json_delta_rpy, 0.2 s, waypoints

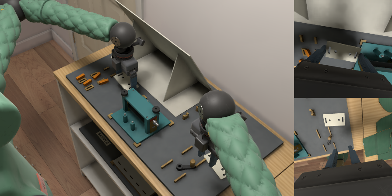R 573 -239 170, 0 -1 -100, 5 -100 1, 34. L 607 245 77, 0 0 -100, -3 -100 0, 99. Camera 109 -620 1033, 39 56 -73, 82 -57 -1

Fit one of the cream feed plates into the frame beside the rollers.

{"right": {"position": {"x": 0.0, "y": -0.1, "z": 0.0}}, "left": {"position": {"x": -3.0, "y": -5.5, "z": 49.6}, "rotation": {"roll": 0.0, "pitch": 0.1, "yaw": 0.0}, "grip": 0.81}}
